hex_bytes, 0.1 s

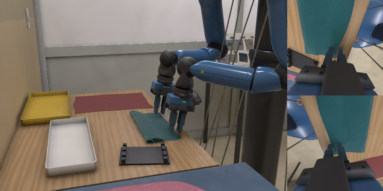R 64 406 1170, -17 98 -4, -96 -17 -24, 20. L 111 406 975, -17 98 -4, 96 17 24, 20. Base. Camera 434, 0 28 96, 100 1 0

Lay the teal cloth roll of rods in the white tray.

8057DA7BE83380D803B897FB8277BB7C68047FEB8A800800800
